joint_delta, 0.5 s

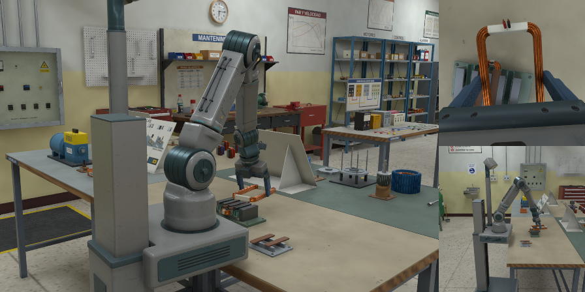R joints -5 27 26 128 -57 16 61, 468 197 969, 29 10 -95, 34 -94 0, 101. Torso joints 597. Base. Camera -566 -989 1412, 58 79 -17, 81 -59 1

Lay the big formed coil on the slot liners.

R281501369525427506828490
